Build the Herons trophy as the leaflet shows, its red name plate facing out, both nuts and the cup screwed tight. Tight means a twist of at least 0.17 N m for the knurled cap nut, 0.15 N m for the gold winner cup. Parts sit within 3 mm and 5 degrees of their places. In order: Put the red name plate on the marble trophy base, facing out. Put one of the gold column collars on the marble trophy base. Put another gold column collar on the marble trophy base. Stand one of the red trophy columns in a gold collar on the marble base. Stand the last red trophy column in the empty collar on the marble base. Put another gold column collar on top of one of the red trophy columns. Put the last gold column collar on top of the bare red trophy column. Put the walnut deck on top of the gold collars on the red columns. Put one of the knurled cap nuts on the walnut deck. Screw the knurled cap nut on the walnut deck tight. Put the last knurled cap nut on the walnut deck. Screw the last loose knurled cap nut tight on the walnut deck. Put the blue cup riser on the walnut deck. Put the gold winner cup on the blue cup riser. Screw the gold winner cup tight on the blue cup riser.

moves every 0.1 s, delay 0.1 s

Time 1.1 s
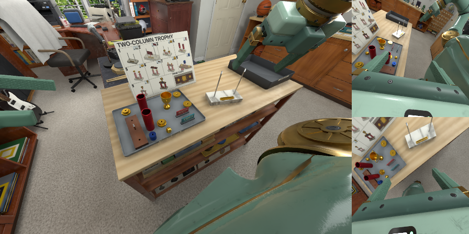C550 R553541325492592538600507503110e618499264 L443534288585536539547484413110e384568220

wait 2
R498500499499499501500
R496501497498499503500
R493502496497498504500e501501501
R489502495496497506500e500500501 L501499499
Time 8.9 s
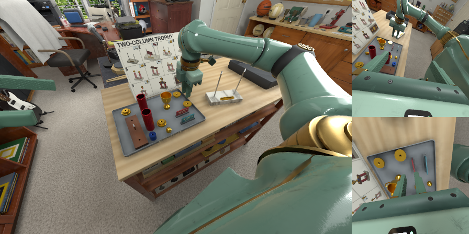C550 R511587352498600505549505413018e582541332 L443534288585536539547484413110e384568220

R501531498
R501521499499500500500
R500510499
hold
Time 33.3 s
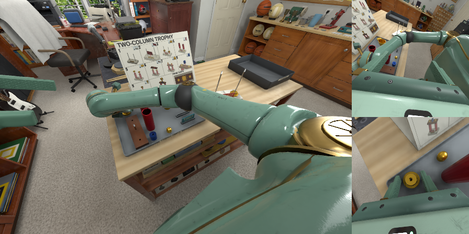C550 R434611355495577564600500509053e510563323 L443534288585536539547484413110e384568220

R500499500500500500462
hold
hold
hold
R500485499
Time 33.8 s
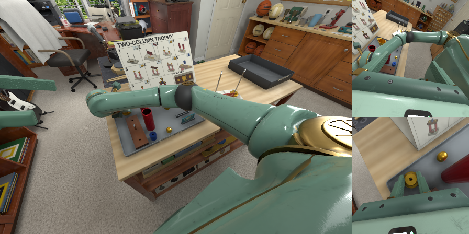C550 R435611355495577564600500509032e510563323 L443534288585536539547484413110e384568220

R500468499
R502456500500499500500
R504450500500498500500
R514451502500498500500e513475514
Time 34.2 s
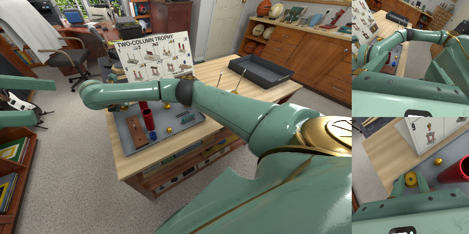C550 R435599355494577564600500510032e511558325 L443534288585536539547484413110e384568220

R525456503500498500500
R538467505
R547476506500499499500
R551482507500499499500
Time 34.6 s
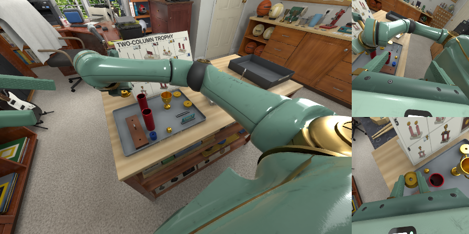C550 R445580356491576564599501513032e521548332 L443534288585536539547484413110e384568220

R551484507500499499500
R552484507499499499500
R552484507499499500500
R552484507500498500500
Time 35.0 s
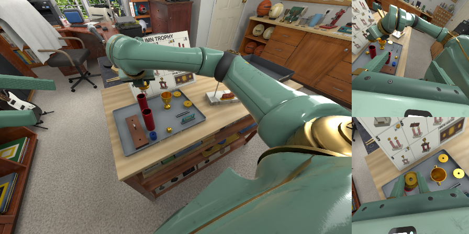C550 R467572359490576564599500516032e542544338 L443534288585536539547484413110e384568220

R552485507
R552486507499499499500
R553488507499499499500
R553490507500499499500
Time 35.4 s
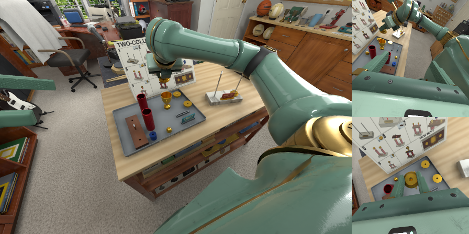C550 R489566362488576563598501519032e566542337 L443534288585536539547484413110e384568220

R554492507500498499500
R554494507
R554495506500499500500
R554496506500498500500
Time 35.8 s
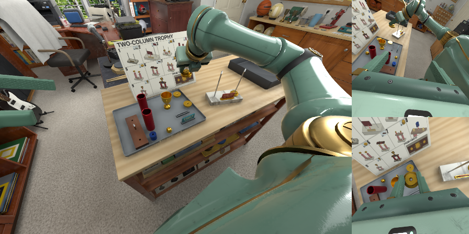C550 R512562365486577563598500521032e589541328 L443534288585536539547484413110e384568220

R554496507500498500500
R554495507
R553495506500499500500
R552495506500498500500
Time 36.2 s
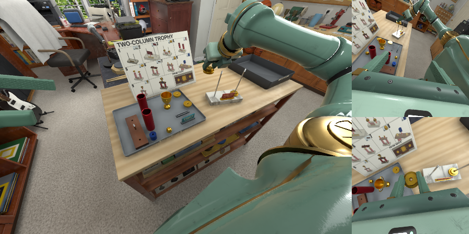C550 R536560368485577563597500523032e611537310 L443534288585536539547484413110e384568220

R548497506500498500500
R532507504
R513515502
R503512501
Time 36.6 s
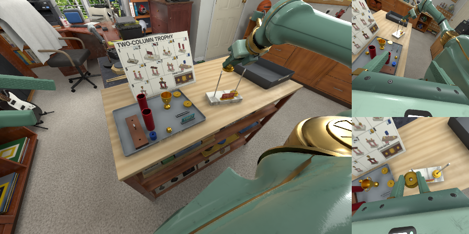C549 R555561371483577562597500526032e621532293 L443534288585536539547484413110e384568220

hold
hold
hold
hold
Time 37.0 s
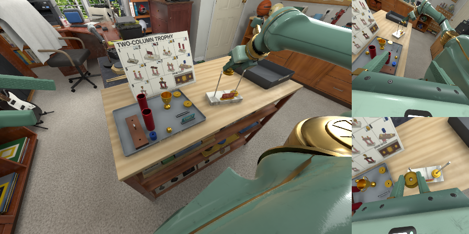C550 R556564371483577562597500526032e622532292 L443534288585536539547484413110e384568220

R496500511
R493500521
R493501521
R495502516
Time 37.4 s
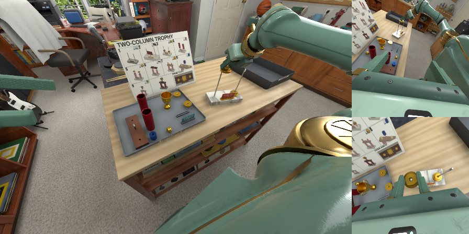C550 R554564377484577562597500526032e620533296 L443534288585536539547484413110e384568220

R498504508
R500507502
R501508500
R500507499
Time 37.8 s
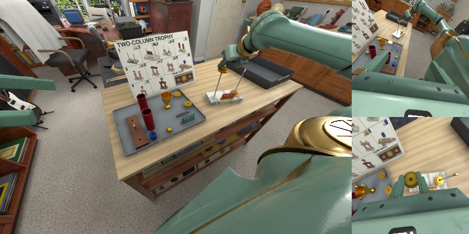C550 R553567380484577562597500526032e618534300 L443534288585536539547484413110e384568220

R500505499
hold
hold
hold
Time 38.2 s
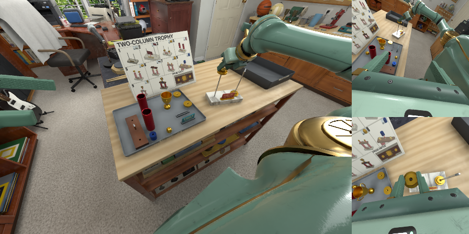C550 R553569380483577562597500526032e618534300 L443534288585536539547484413110e384568219

R500512499
R500527499
R501539499
R501546499
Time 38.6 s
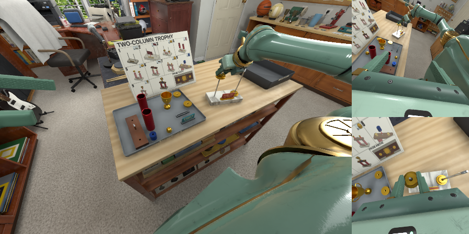C550 R553577380484577562597500525032e618534300 L443534288585536539547484413110e384568220

R501548499
R501546500
R501537500
R501527499
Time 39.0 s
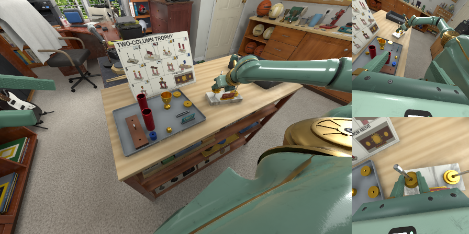C550 R553597380483577562597501526032e617535301 L443534288585536539547484413110e384568220

R501519499
R501513500
R501507499
hold
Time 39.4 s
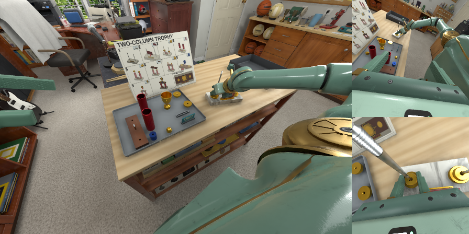C550 R553605380483577562597500526032e616537304 L443534288585536539547484413110e384568220

hold
R501501499500500500515
R501501499500500500513
R501501500
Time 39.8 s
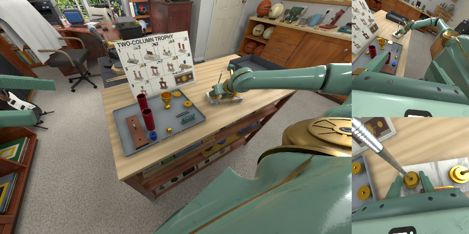C550 R553605380483576562597500526047e616537304 L443534288585536539547484413110e384568220

hold
hold
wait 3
R500499501
hold
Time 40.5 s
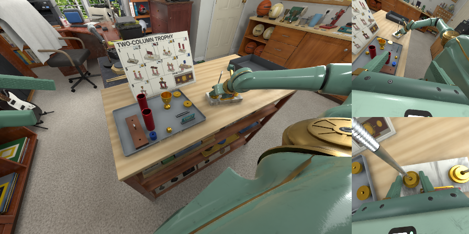C550 R553605380483577562597500526045e616537304 L443534288585536539547484413110e384568220

hold
R500500500
hold
R501497499
R502486493e507499491
R502472486500498500505e509494484
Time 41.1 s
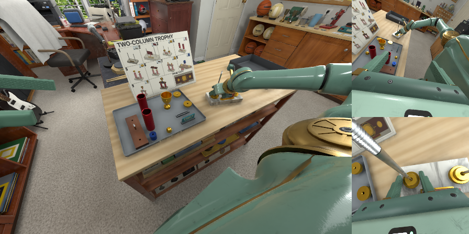C550 R553605380483577562597500526045e616537304 L443534288585536539547484413110e384568220

R500460481500496500500e512489479
R495454478499494500500
R481455478500493500500
R468462477500493500500
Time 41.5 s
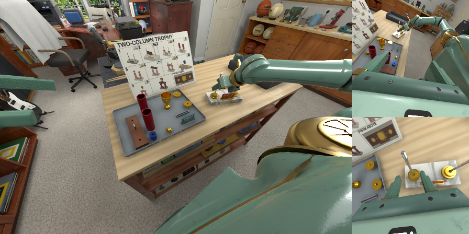C550 R553589373480576561595500531050e620533295 L443534288585536539547484413110e384568220

R461465478499494500500
R460466478499494500504
R460466477500494500500
R459466477500493500500
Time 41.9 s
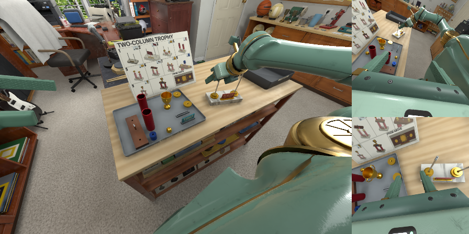C550 R538573363474577559592500540054e618534300 L443535288585536539547484413110e384568220

R457469477500493500500
R455474476499493500500
R453484474499493500500e458508541
R451495473500493500505e455503537
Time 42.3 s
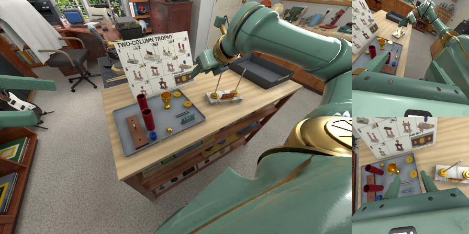C550 R519559353469577556587500549054e606538316 L443535288585536539547484413110e384568220

R451507473500493500500e455504532
R453518474500493500504e454510527
R455524475500493500500
R456526475500494500500
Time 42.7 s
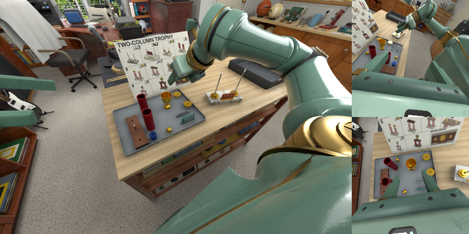C550 R498562342463577553582500558058e586541331 L443534288585536539547484413110e384568220

R457525475500494501500
R458526476500493501500
R464533483500493500500
R471539490500494500505
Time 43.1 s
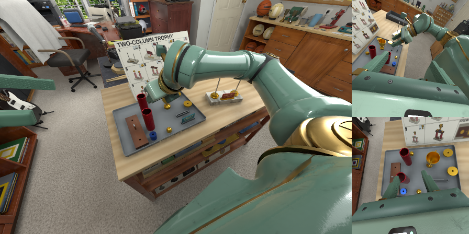C550 R479573331458577549576500565058e564548337 L443534288585536539547484413110e384568220

R482535497500495501500
R493526502500497501497
R499514503
hold
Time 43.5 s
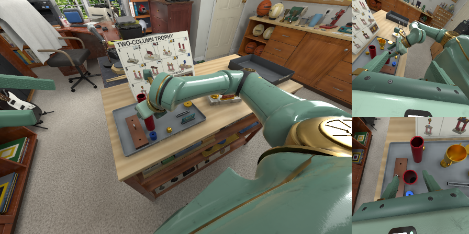C550 R470588329455577546571500570060e559559336 L443534288585536539547484413110e384568220

R500500500
hold
R501500500
hold
hold
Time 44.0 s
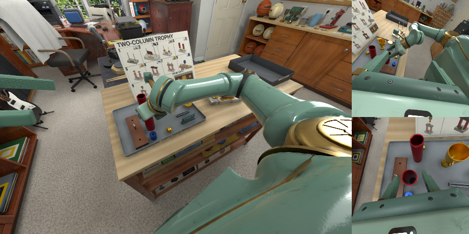C550 R470589329455577546571500570060e559560336 L443534288585536539547484413110e384568220

hold
hold
hold
R500500499
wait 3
R499505499
R497511499
R497513500
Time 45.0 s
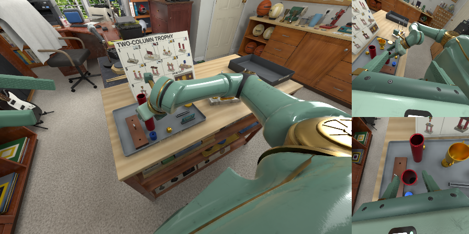C550 R470590329455577545571500571060e559561335 L443534288585536539547484413110e384568220

R498510501
R499506500
hold
hold
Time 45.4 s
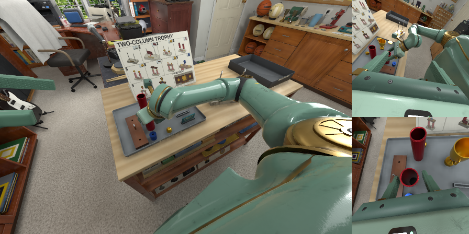C550 R469595329455577546571500570060e559564335 L443534288585536539547484413110e384568220

R500499500500500500460
R500499500500500500460
R500499500500500500460
R501499500500500500490
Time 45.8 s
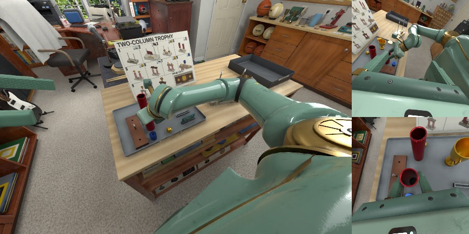C550 R468595329455577545571500571039e559564335 L443534288585536539547484413110e384568220

R501499499500500500490
R500500499500500500490
hold
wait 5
R505486502500501500500
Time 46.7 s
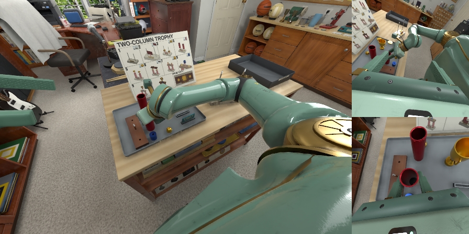C550 R468595329455577545571500571039e558564335 L443534288585536539547484413110e384568220

R512473505500503500500
R524469511500505500500
R536470517500507500500
R542469521500508500500
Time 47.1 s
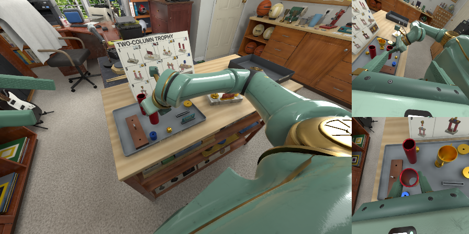C550 R476584333457577548575500567039e563557336 L443534288585536539547484413110e384568220

R543469521500508500500
R542470520500508499500
R542469521500508499500
R542469521500508500500
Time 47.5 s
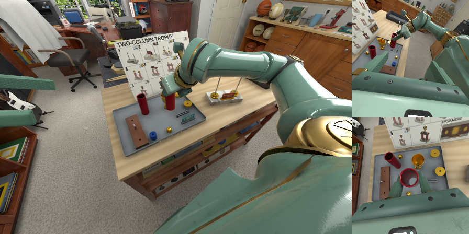C550 R495571342463577553582500557039e581547332 L443534288585536539547484413110e384568220

R543469521500508500500
R544469521500508500500
R543471521500508500500
R544474521500508500500
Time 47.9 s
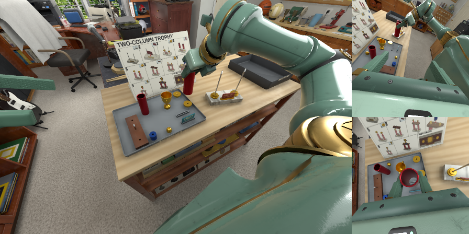C550 R513558352469577556588501547039e597539323 L443534288585536539547484413110e384568220

R546477522501508500500
R548481523501508500500
R549485523500508499500
R549490523500508500500
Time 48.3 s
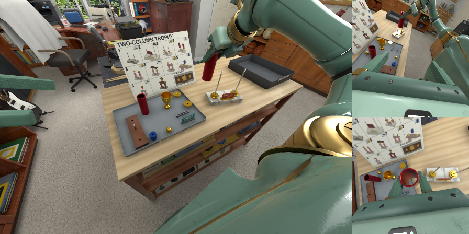C550 R534548362476577560593500536039e609536312 L443534288585536539547484413110e384568220

R549493524501508500500
R550493524501508500500
R550494523500508500500
R549494523500508499500
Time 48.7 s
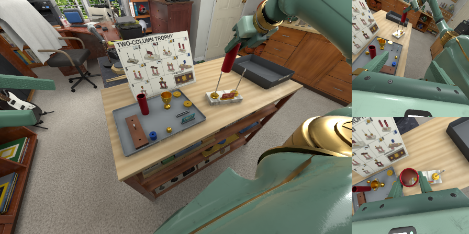C550 R556545373484577562597501525039e618534301 L443534288585536539547484413110e384568220

R549494524500508499500e506501490
R550495524501508500500e504502493
R546497521501508500500e502501496
R530506513500506500500e502501496
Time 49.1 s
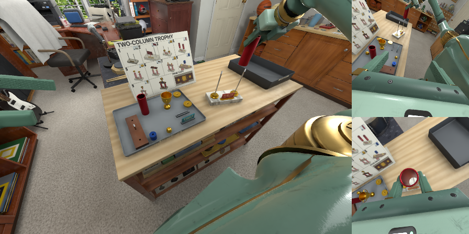C550 R578544383491577564599501514039e620534296 L443534288585536539547484413110e384568220

R512514506500504499500
R503511502
hold
hold
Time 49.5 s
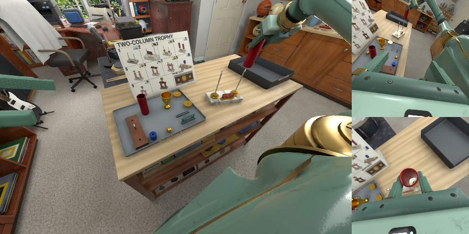C550 R583548386495577564600500509039e621534294 L443534288585536539547484413110e384568220

hold
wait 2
R500513499
R501528500
R502539500
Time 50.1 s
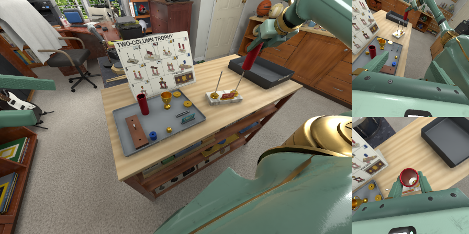C550 R583552386495577564600500509039e622534293 L443534288585536539547484413110e384568220

R501547500
R501549499
R500547499e503504494
R500537499e501504498
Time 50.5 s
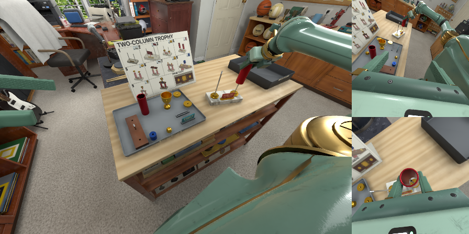C550 R584573386495577564600500509039e623534289 L443534288585536539547484413110e384568220

R500524499e500502500
R500512499
R500503500
hold
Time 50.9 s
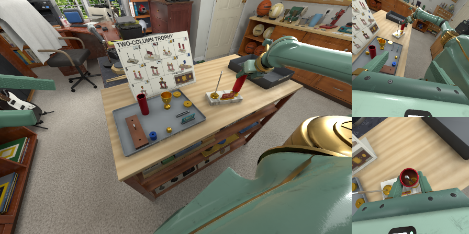C550 R583582386494577564600500509039e624535288 L443534288585536539547484413110e384568220

hold
hold
R500503498
R499507497
R499509498
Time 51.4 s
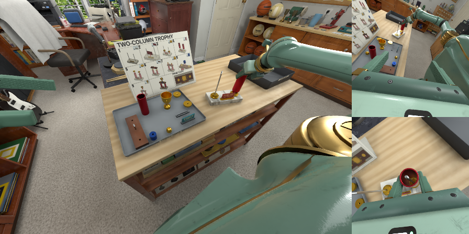C550 R583583386494577564600500509039e624535288 L443534288585536539547484413110e384568220

R500509500
R501506500
hold
R500499499
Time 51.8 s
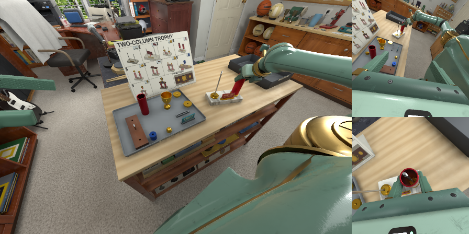C550 R583587386494577564600500509039e624535288 L443534288585536539547484413110e384568220

hold
hold
R500499500500500500514
hold
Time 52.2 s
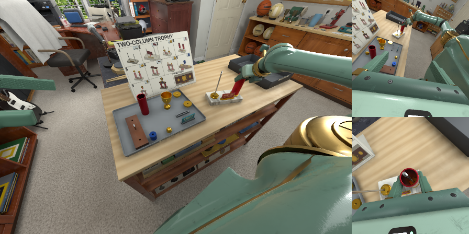C550 R583587385494577564600500509039e624535288 L443534288585536539547484413110e384568220

hold
hold
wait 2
R501486492
R501472485501499500500
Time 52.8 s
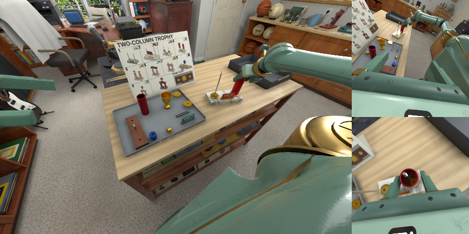C550 R583587386494577564600500509053e624535289 L443534288585536539547484413110e384568220

R496462481500497500500e505498485
R488458481500495500504e503499490
R472466483500494500500e500498500
R457479485499494500500e496498513
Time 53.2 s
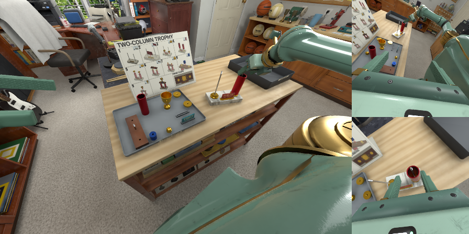C550 R581571379492576564599500513054e625534283 L443534288585536539547484413110e384568220

R448485487499494500500e492499523
R447488488500494500500e489501528
R447488488500494500500e486505533
R447488488500495500500
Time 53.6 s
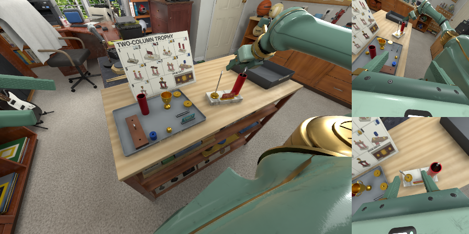C550 R560564372486577563598500522057e623533291 L443534288585536539547484413110e384568220

R448489488500495500500
R447491488499494500500
R447493488499494501500
R447496488500495501500
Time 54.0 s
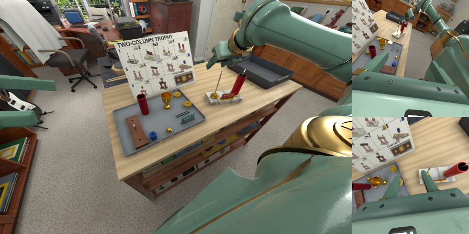C550 R537559367481577561595499530057e612536308 L443535288585536539547484413110e384568220

R448501487500495500500
R447506487500494500504
R448511488500494500500
R449515488500495500500
